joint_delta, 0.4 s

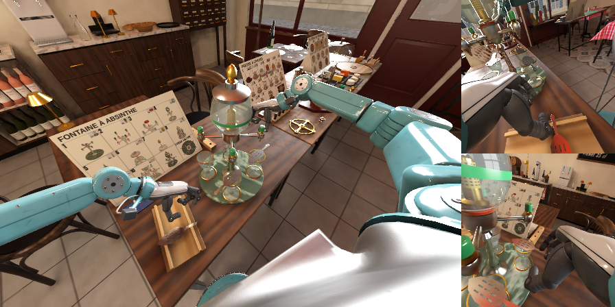R joints 67 65 -59 79 114 -58 -13, 544 -338 179, -18 47 -87, 93 38 1, 25, tips 16 19 107, 17 75 108, 6 43 74. L joints 84 31 -100 100 107 -41 -10, 378 -3 95, -42 -12 -90, -29 96 1, 27, tips 16 -18 106, 16 -76 108, 6 -44 74. Torso joints 279. Base. Camera 149 -36 573, 60 -30 -74, -45 -89 0

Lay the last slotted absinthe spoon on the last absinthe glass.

R500500500500500500500501t500500499i499500500m500500500 L462458548396591341261501t500500500i500500501m500500500 B500500500
